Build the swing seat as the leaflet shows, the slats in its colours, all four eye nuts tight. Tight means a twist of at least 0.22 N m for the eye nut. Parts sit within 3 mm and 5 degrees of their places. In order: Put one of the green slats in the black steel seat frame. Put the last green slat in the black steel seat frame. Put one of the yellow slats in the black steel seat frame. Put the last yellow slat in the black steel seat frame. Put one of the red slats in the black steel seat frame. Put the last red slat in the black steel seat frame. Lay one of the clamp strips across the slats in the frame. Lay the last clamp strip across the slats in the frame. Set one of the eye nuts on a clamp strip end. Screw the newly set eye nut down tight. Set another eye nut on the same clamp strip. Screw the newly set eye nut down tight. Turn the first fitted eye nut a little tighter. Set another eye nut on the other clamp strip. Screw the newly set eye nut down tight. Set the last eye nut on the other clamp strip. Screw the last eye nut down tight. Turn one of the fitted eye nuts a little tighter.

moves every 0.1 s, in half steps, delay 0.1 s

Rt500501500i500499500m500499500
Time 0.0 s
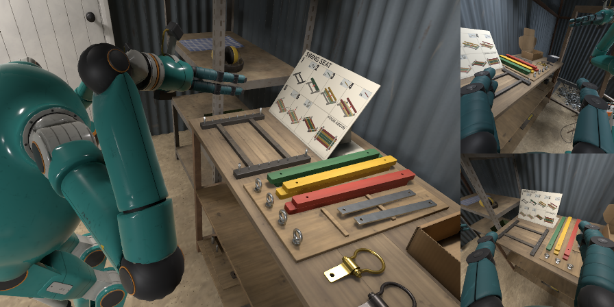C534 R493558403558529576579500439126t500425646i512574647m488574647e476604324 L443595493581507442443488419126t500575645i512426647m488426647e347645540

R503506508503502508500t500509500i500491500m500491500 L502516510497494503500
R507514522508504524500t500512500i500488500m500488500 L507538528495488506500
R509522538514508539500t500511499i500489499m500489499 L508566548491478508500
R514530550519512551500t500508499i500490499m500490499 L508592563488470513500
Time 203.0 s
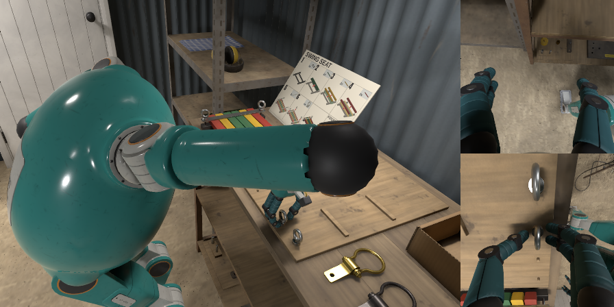C534 R540648396499600500409499457026t500478646i512521647m488521647e537556329 L432717515546587519538500407126t500575645i512426647m488426647e349630469

hold
Rt500505500i500495500m500495500
hold
Rt500505500i500495500m500495500
Rt500505500i500495500m500495500
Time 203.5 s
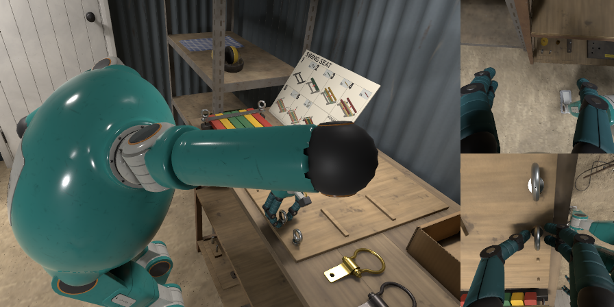C534 R540648396499600500409499457018t500482646i512517647m488517647e537556329 L432717515546587519538500407126t500575645i512426647m488426647e349630469

Rt500505500i500495500m500495500
Rt500505500i500494500m500495500
Rt500503500i500494500m500495500
Rt500500499i500494500m500495500
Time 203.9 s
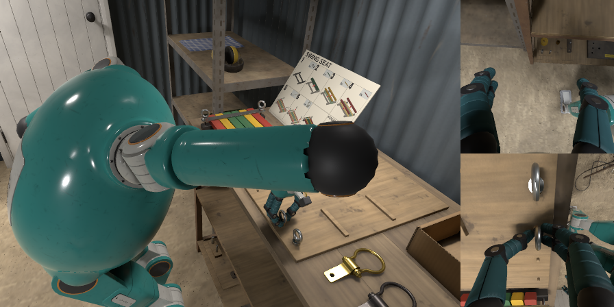C534 R540648396499600500409499457008t500487646i512512647m488512647e537556329 L432717515546587519538500407126t500575645i512426647m488426647e349630469

Rt500505498i500497498m500497499
Rt500512495i500492496m500493496
Rt500518492i500488494m500488494
Rt500518491i500487493m500487493
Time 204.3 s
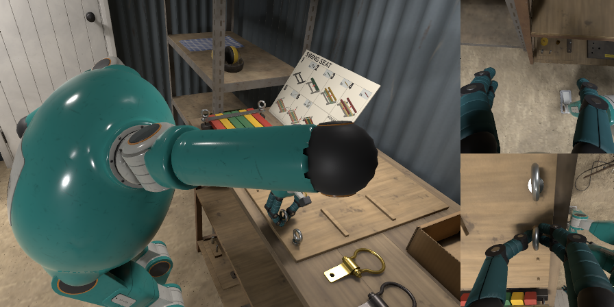C534 R540648396499600500409499457003t500489645i512509646m488509646e537556329 L432717515546587519538500407126t500575645i512426647m488426647e349630469

R499500499i500486494m500486494
R500496500t500516492i500486493
R500486500
R500478500i500485493m500486493
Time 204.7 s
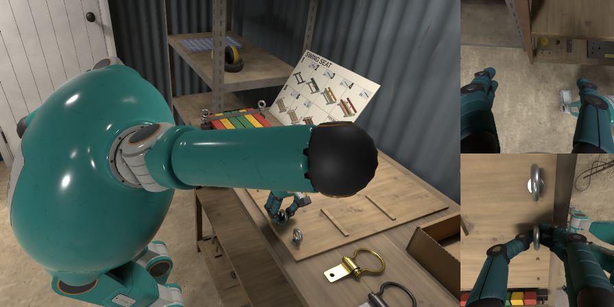C534 R540647396499600500409499457002t500491644i512509646m488509646e537555328 L432717515546587519538500407126t500575645i512426647m488426647e349630469

R499470501
R500460503
R495448512500498500500
R486438531500496500500
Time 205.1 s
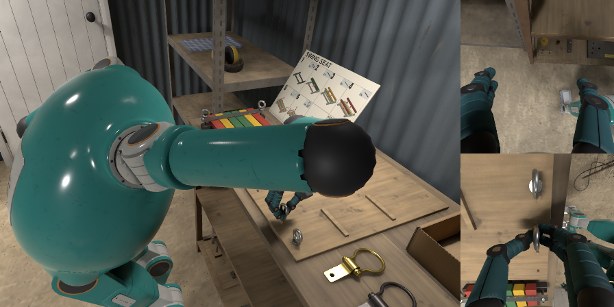C534 R539640396499600500410499457002t500491644i512509646m488509646e535553327 L432717515546587519538500407126t500575645i512426647m488426647e349630469

R471442560500492500500e509460550
R456460592500488500500e524454591
R447476611500486500500e530458617
R446484615501486501500e523466625
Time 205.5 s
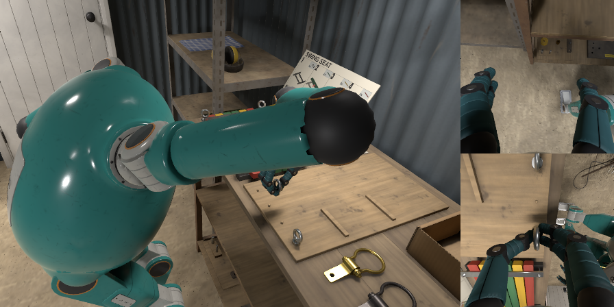C534 R532629411499600500413499451002t500491644i512509646m488509646e539544344 L432717515546587519538500407126t500575645i512426647m488426647e349630469

R443490615501486501500e515474628
R443494612501486501500e506486629
R447502605501486501500e499494619
R453512595503488500500e494502607
